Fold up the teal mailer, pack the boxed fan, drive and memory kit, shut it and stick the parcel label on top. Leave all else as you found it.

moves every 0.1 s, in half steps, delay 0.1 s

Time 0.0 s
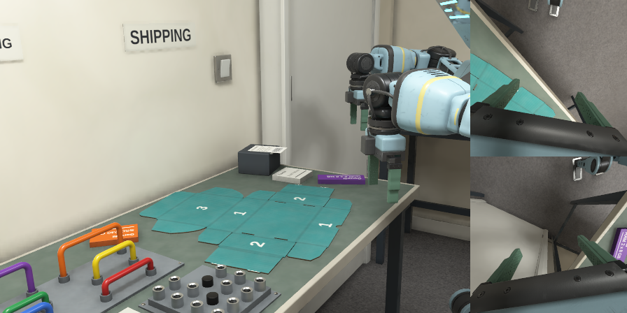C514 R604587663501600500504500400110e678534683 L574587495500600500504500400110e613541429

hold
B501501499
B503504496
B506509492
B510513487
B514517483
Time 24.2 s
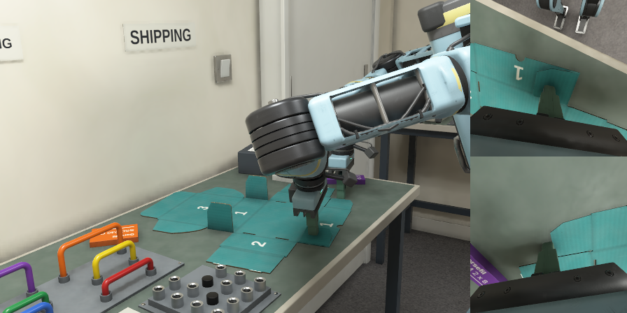C514 R569616566501600501458502409000e617534619 L539613505511597523459526413000e514537421

R496478491
R495470489
R493466486
R491464482e491480500
R489462477
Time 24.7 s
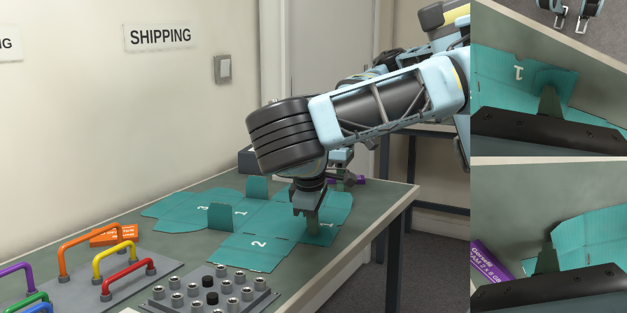C514 R568609564501600501458501409000e616530619 L539613505510597523459526413000e515537421

R486464471496500502500
R481472460491500504500
R475482450484500508500
R472494443475498512500
R474498446471500514500
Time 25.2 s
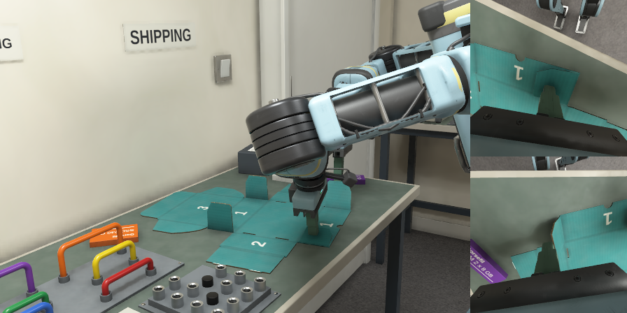C514 R563602554496599490459489410000e613529618 L539613505511597524459526413000e515537421

R474504448471500514500
R475512450473500513500e503522496
R477524453478500511500e494524492
R480532459487500506500 L502506499
R484540468495500503500 L504474505
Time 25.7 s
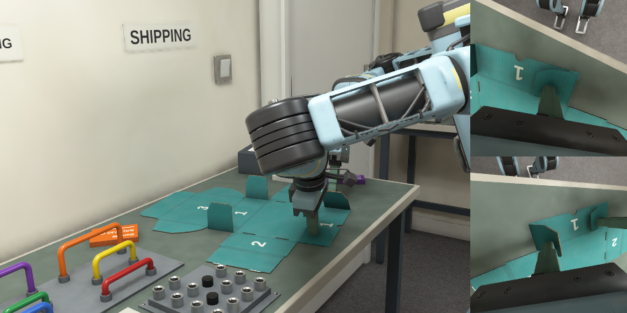C514 R556608539486594469461466415000e612536616 L539613505511597523459525412000e514537421

R488540475500500500500 L504442513
R493540486509500496500 L493440537505498497500
R496532493514500493500 L483466560513498494500e497486526
R498482496511500495500 L472494574516500492500
R498434496505496497500 L464510582520500490500
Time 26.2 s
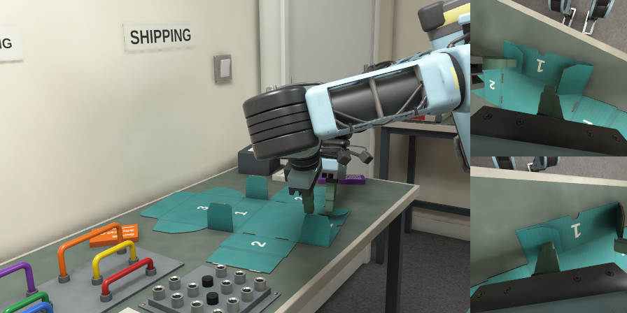C514 R555612536489597476460474412000e605539611 L536603517514594531461534414000e513534427

R502422499504478500500e488450508 L465518584520500490500
R507436505508456503500e487450506 L466520581521500492500
R511462513511434504500e490460503 L474536564517500494500
R512480516513418505540e488470499 L481552543511500495500
R514490520516412505540e487472497 L489544523
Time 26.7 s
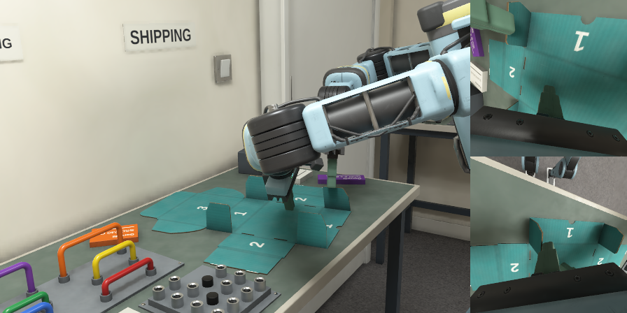C514 R557597539496598481505481402001e602528612 L528611536521587544464549421000e516543437

R515494522518410505540e488476495 L498534505
R513494522516410505540e490476494 L500516500
R511496522516410505540e491478495
R511498523516410505540e492480497
R506494522516416505529e496480500
